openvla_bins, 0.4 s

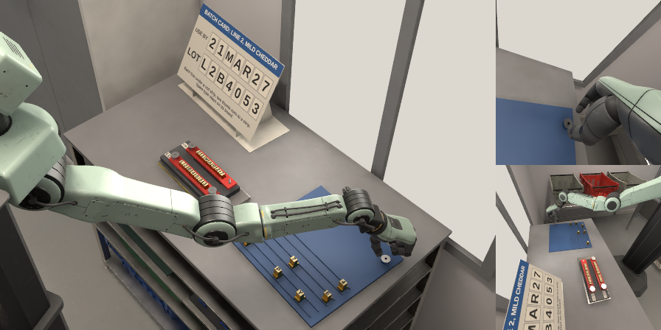R 377 227 1702, 0 68 73, 98 -13 12, 19, tips 19 29 148, 20 82 150, 8 53 90, -13 48 79. Camera 2249, 0 -68 -73

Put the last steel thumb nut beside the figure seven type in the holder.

127 143 144 128 128 128 42 128 128 128 128 128 128 128 128 128 128 128 128
